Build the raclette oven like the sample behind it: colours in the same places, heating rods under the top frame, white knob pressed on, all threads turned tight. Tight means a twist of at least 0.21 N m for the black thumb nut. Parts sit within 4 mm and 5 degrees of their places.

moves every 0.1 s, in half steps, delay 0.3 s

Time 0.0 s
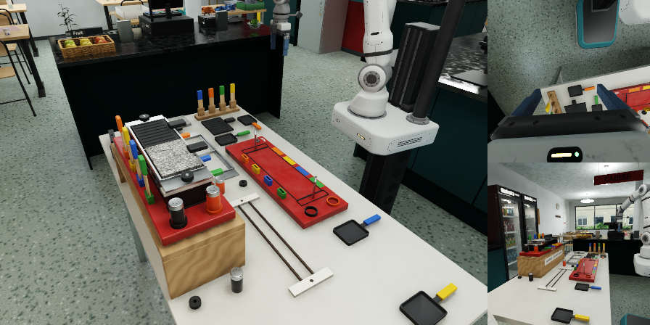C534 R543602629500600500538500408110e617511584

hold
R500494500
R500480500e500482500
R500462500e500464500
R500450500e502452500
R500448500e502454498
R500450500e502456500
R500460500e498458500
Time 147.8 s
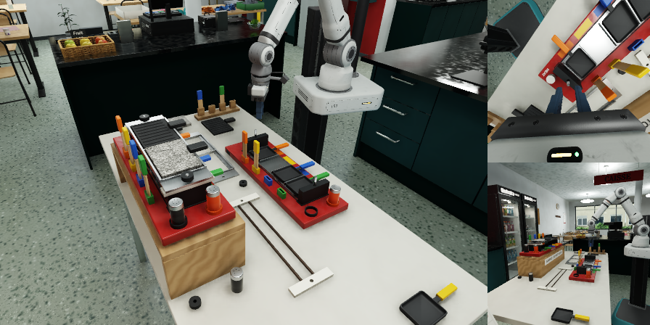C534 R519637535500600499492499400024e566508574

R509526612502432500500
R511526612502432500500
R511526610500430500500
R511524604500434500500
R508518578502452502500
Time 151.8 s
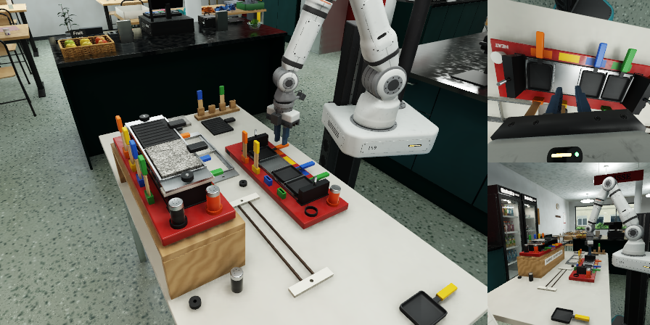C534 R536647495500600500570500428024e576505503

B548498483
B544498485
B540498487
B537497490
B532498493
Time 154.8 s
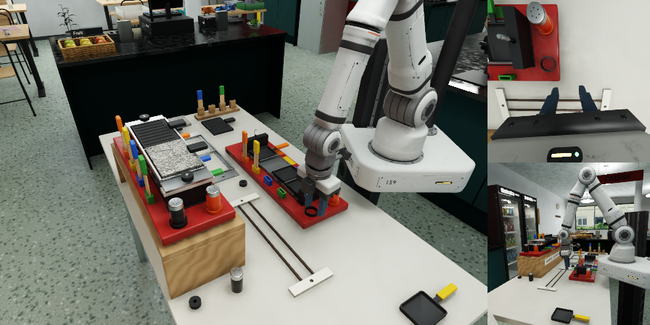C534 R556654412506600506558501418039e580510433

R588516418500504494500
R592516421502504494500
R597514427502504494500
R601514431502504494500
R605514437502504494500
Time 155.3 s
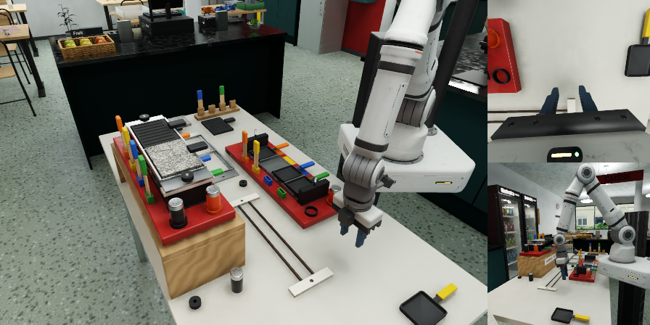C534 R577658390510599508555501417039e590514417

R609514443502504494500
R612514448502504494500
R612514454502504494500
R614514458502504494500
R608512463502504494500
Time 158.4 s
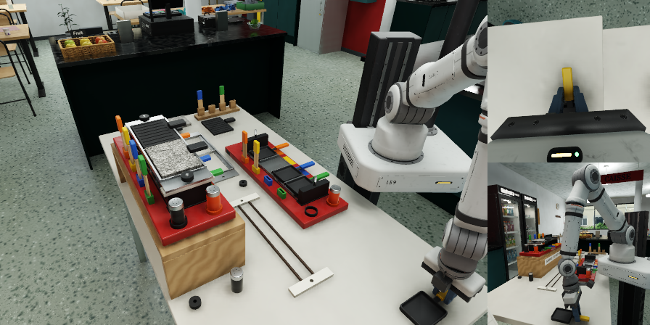C534 R624678367518598510551500414017e615532389

R500488500
R494474502
R464458510
R429450518
R401456525
R391466529
R390470535
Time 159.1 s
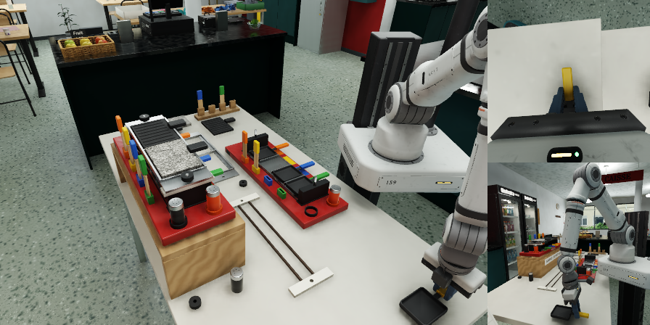C534 R620672368518598510551499414017e611526395

R390470537
R390470543
R392470545
R394468549
R399466555
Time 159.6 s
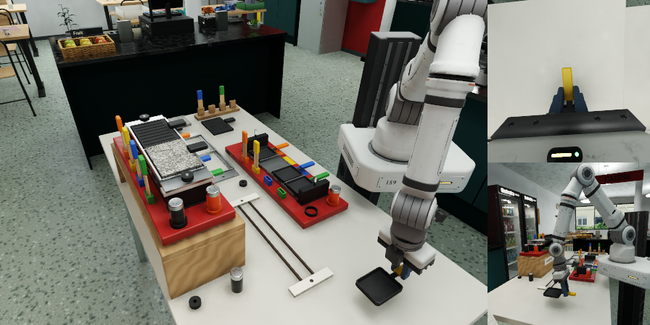C534 R592663376519598510551499414017e594520406

R401464561
R405464565
R409464571
R416464576
R422462582
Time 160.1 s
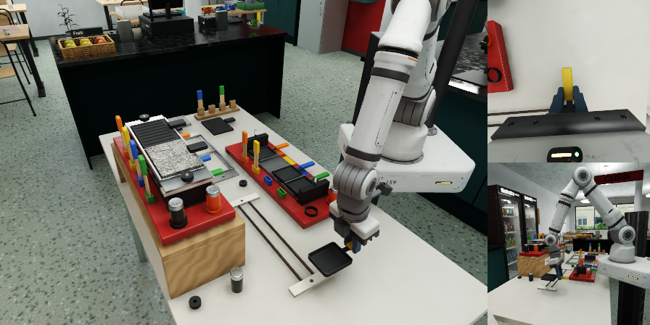C534 R566655390519598510551499414017e582515421

R426460588
R434460593
R443460599
R455460604
R463460606
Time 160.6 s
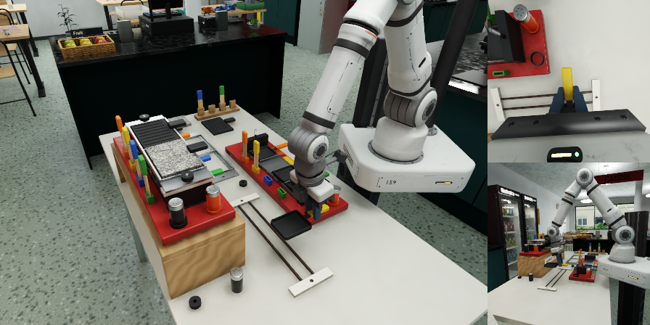C534 R545645411519598510551499414017e577510437

R471462610
R477462611
R488462613502500502500
R496464614
R504464616
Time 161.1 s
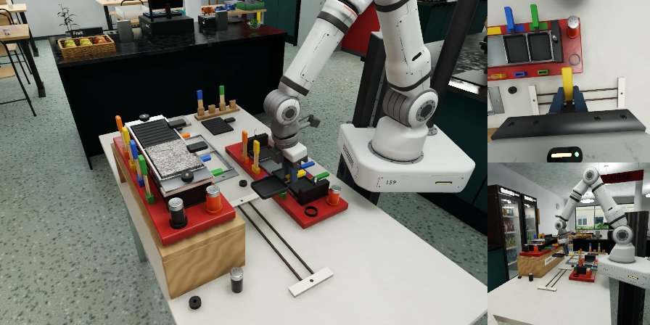C534 R535635437518598510551499414017e579505453

R510466616
R516466613
R520468613
R526470613
R530476613
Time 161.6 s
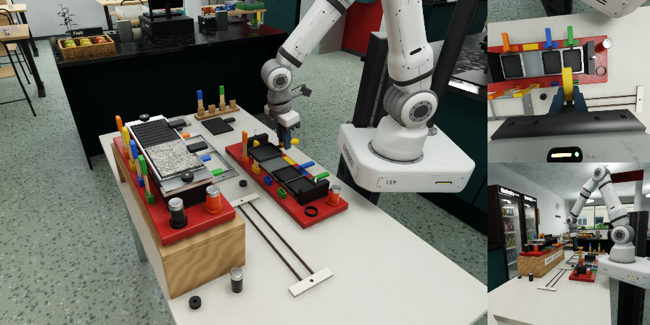C534 R535626467518598510551499414017e589500466

R531508603
R531546593
R526576579
R523592569
R523602559
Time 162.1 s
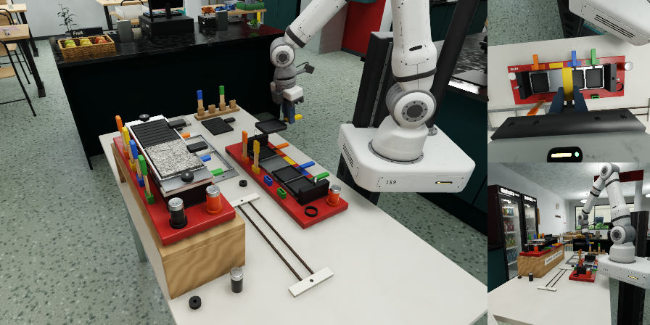C534 R542623494518598510551499414017e593499475

R518608549
R511614529
R505614512
R500584502
R500548498
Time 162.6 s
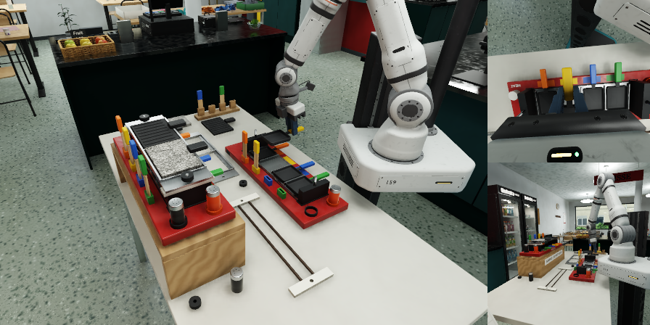C534 R548648510518598510551499414017e574509489

R500518498
hold
hold
hold
hold
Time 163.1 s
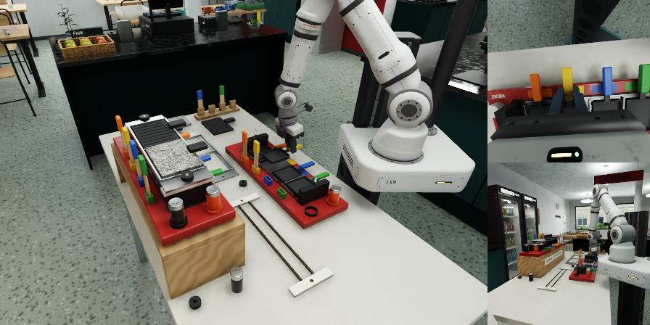C534 R548663511518598510551500414017e564517494

R500500500
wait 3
R500512492
R497524484
R497530486
R498526494
R500520500
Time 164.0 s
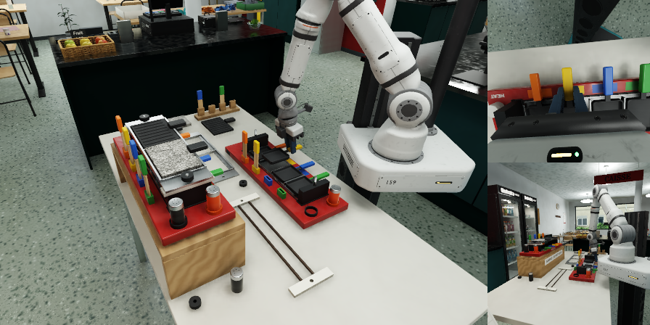C534 R548665510518598510551500414017e562519493

R500516500
R500510500
hold
hold
R498500500500500500500
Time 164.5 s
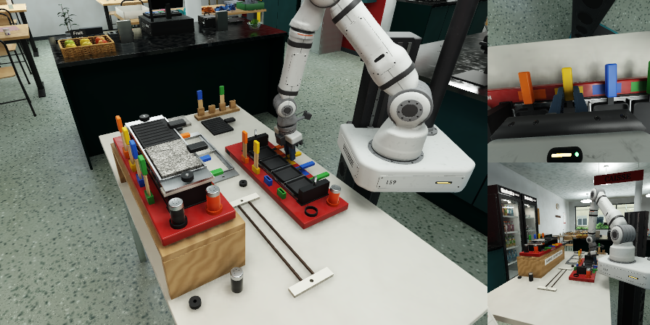C534 R548670509518598510551500414017e558522495

hold
R500500500
hold
R502500500500500500512
hold
R500500500
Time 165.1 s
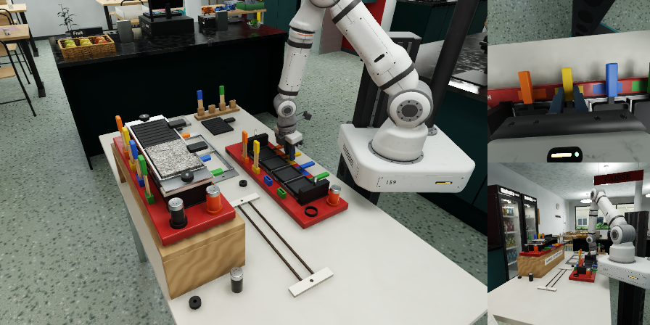C534 R547670509517598510551500414017e558522495

hold
hold
hold
R500488500502500498500
R502470500
R500434494
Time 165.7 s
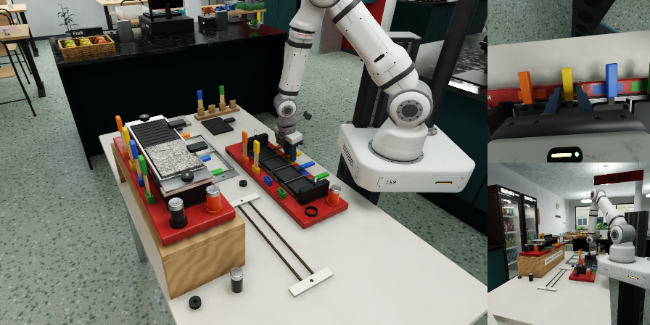C534 R547670509517598510551500414029e558522495

R499408484500496500540
R494426452498474502500
R488466418496452504500
R479500395494438504500
R470514387492436506500
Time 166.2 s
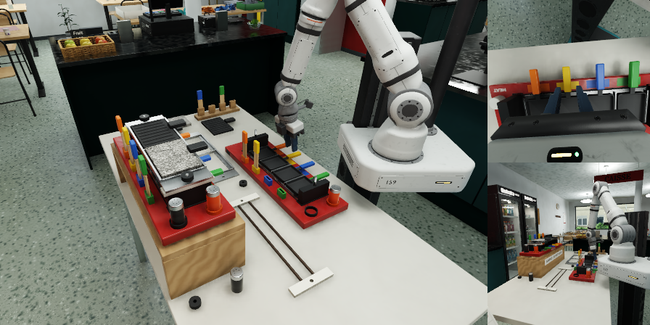C534 R547655505516598511556500417034e570511487

R464520386490434506500
R456522386490432504500
R449522390490430502500
R441522395490430502500
R431522399488432503500
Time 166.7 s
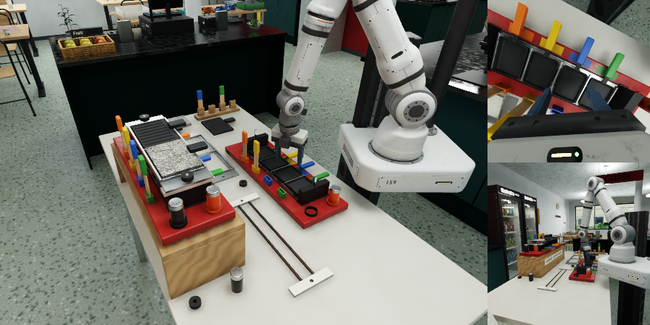C534 R540657477505599512592500461069e567511470

R421522404488432501500
R415522410490432500500
R414524418490436498500
R425522432492446498500
R437516449492458498500
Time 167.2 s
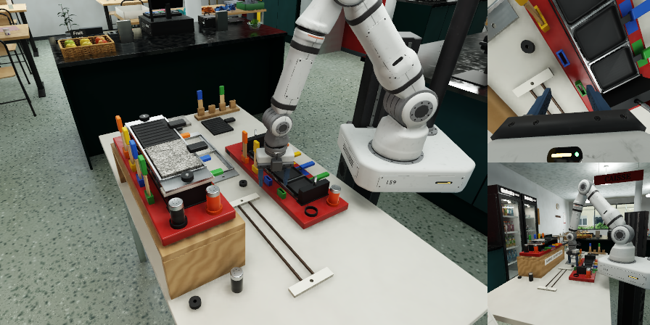C534 R522662452500600505598499521069e558518456

R465508472496476500500
R486502491
hold
R500500500
hold
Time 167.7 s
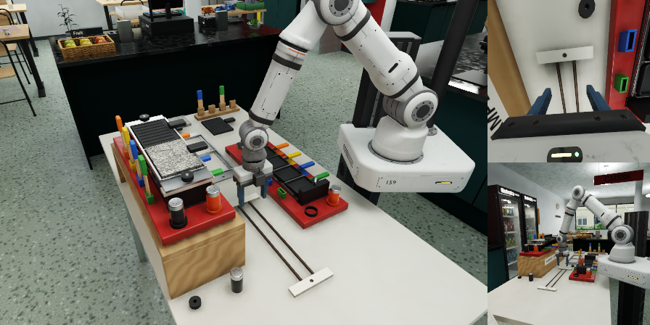C534 R509666441500600500587500550069e552525451

hold
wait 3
R519512469500498500500
R535524436
R546532418
R546530418
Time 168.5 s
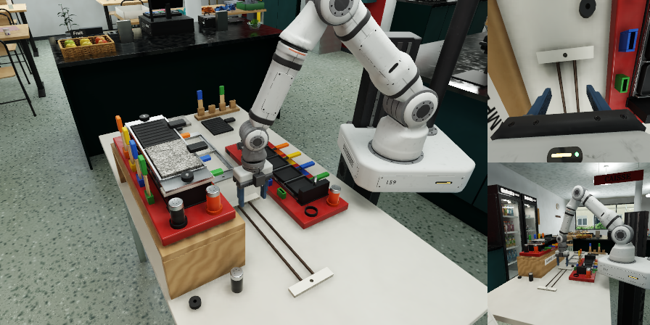C534 R510666439500600500587500550069e552525450

R546530422498498500500
R542532426
R530532450
R513530477
R502520496
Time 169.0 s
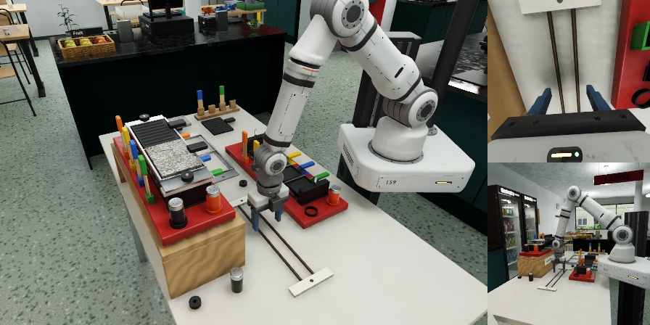C534 R522674419500600500586500551069e553530434

R500512500
R500506500
hold
hold
R500498502500500500460
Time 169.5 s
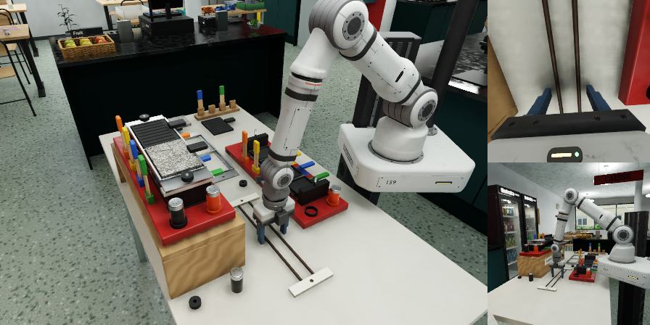C534 R524679416500600500586500551069e552533431

R500498500500500500460
R500500500500500500460
R500500500500500500460
R500500500500500500460
R500500500500500500490
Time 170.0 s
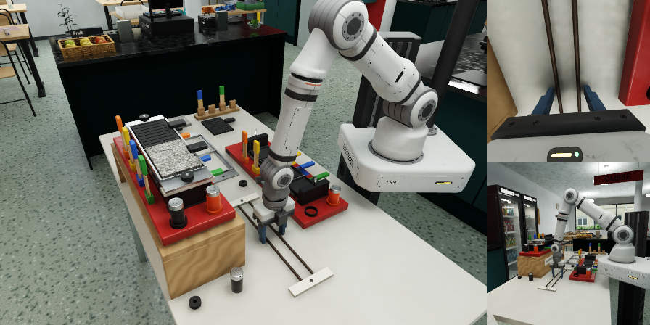C534 R524679416500600500586500551049e552533431

R500500500500500500490
R500500500500500500490
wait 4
R500488500
R502472504
R511436517
R522406533
R530392547
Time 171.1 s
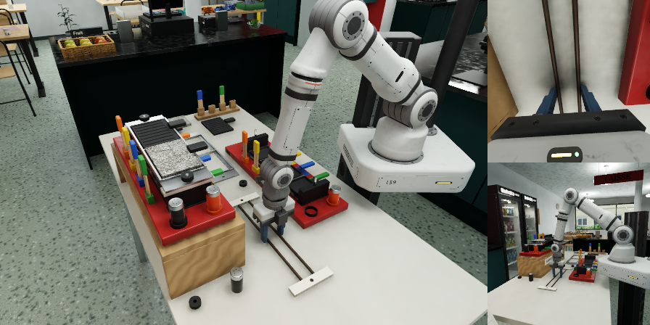C534 R524677416500600500586500551047e553531432

R535394552
R535398556
R533400560
R533406570
R534416580
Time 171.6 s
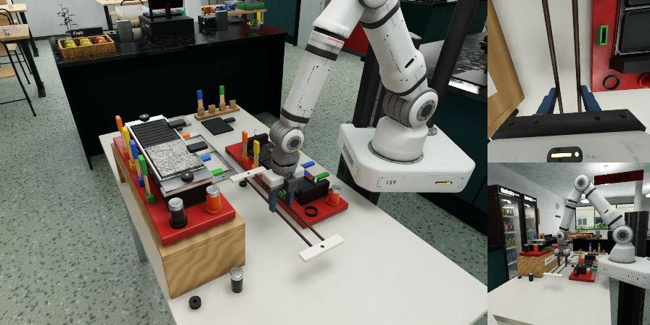C534 R531652427499600499586501551047e571511445

R533436595
R529456607
R522474615
R512486620
R502494622
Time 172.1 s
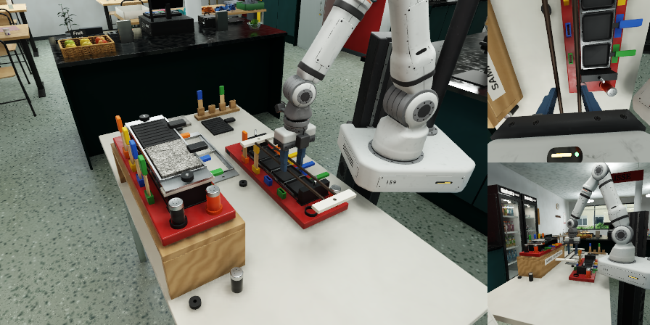C534 R539634449500600499586501551047e592499461

R494502620
R486526613502500500500
R481552601
R482570579
R485568557
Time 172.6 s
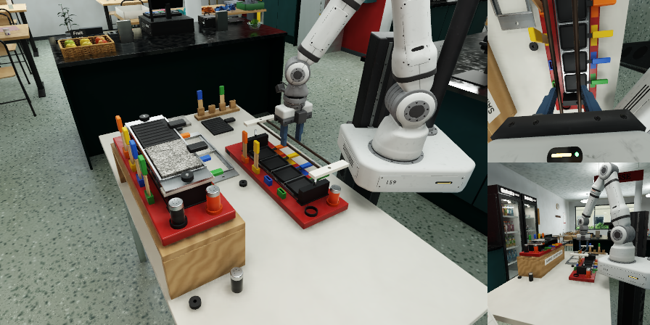C534 R540634479500600499586501551047e592499472

R493544530
R496516510
hold
hold
hold
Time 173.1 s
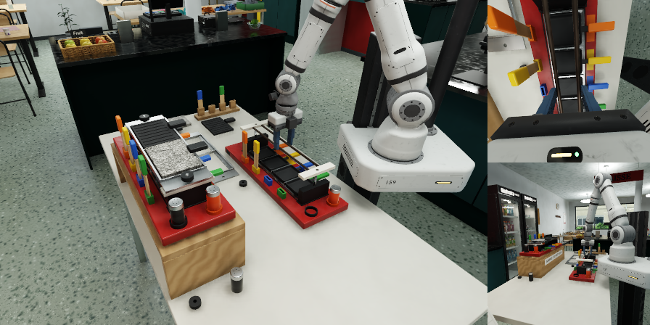C534 R537646491500600500586500551047e578505480

hold
R500500500
hold
hold
hold
hold
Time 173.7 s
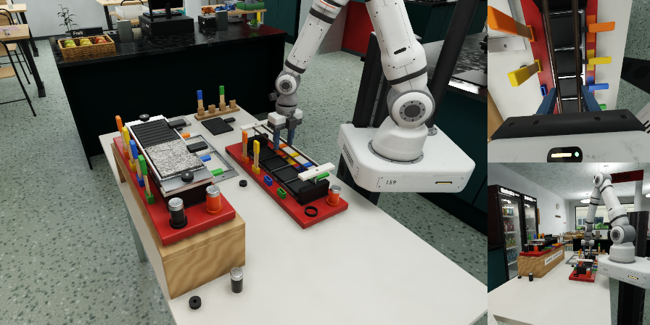C534 R537647491500600500586500551047e578505480

R500502500
R500508500
R500510500
R500510500
R500510500
R500510500
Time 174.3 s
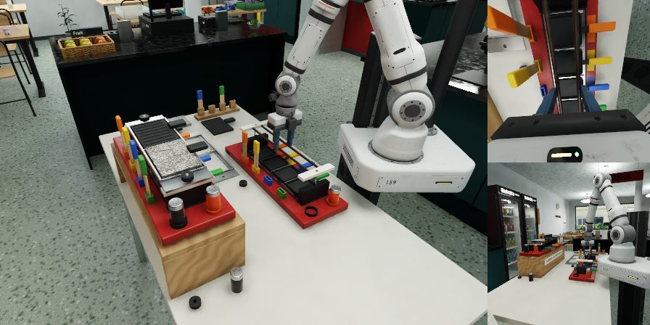C534 R537648491500600500586500551047e577506480

R500510500
R500510500
R500514500
R500512500
R500510500
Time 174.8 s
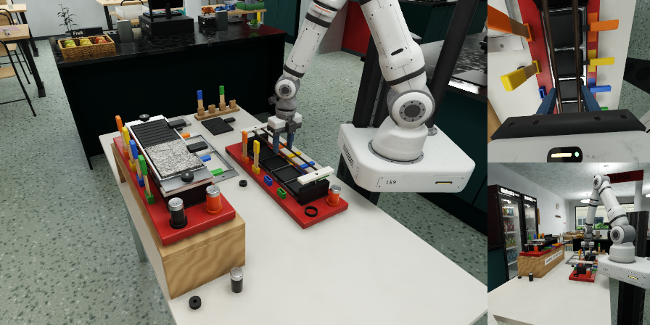C534 R537651491500600500586500551047e574508481

R500510500
R500510500
R500510500
R500510500
R500512500
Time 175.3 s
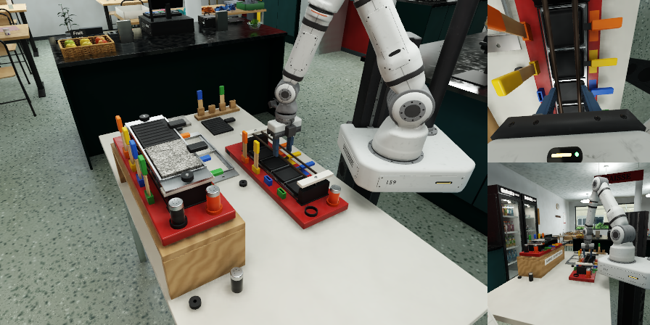C534 R537654491500600500586500551047e571510482

R500498500
hold
hold
hold
hold
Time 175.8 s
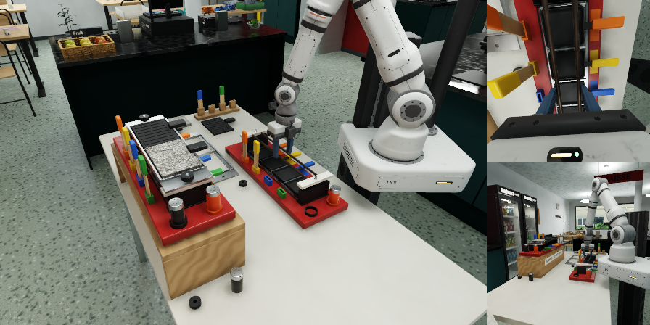C534 R537655491500600499586500551047e571510482

hold
R502500502
R504502504
R500500504
R498500504
R496500504
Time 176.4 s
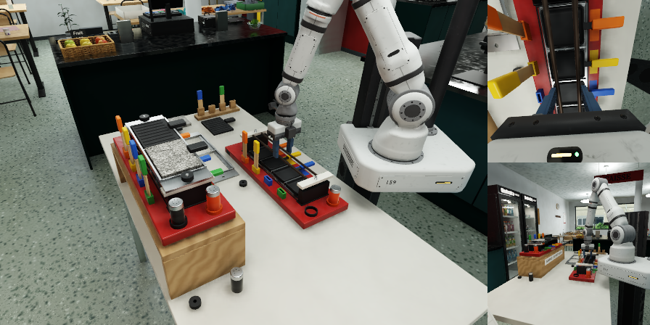C534 R537655491500600499586501551047e570510483

R494500502
R494500500
R494498498
R498498498
R502498498500500500500
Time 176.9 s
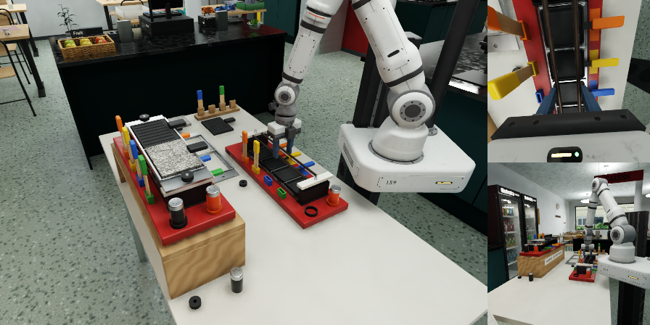C534 R537655491500600500586500551047e570510482

R504498498
R506498500
R504498504
R500500506
hold
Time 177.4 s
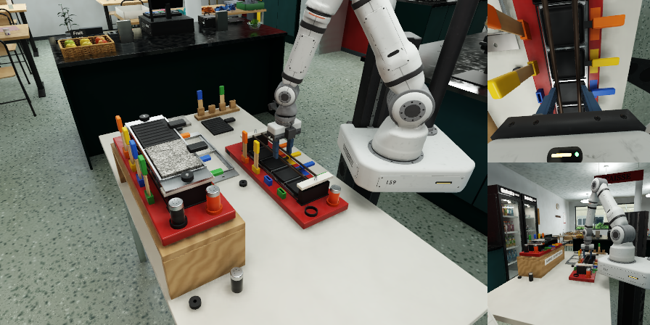C534 R537655491500600500586500551047e570510482

R498500500
hold
hold
hold
R500500500
